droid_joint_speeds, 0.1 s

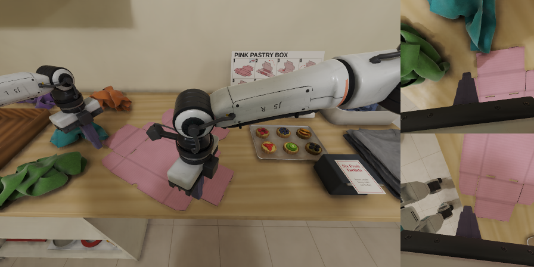R joints 103 11 -103 105 -80 77 30, 361 11 92, 0 -1 -100, 88 -47 0, 0. L joints 95 46 -108 63 -80 78 -103, 569 387 52, 0 0 -100, 87 -49 0, 0. Torso joints 371. Base. Camera 153 1 505, 73 1 -69, 1 -100 0

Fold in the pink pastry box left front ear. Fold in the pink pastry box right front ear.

[-0.18, -0.06, -0.16, -0.04, -0.21, -0.16, 0.12, 1.00, 0.01, 0.02, 0.00, 0.03, -0.01, 0.00, 0.01, 1.00, 0.001, 0.000, 0.000, 0.00]
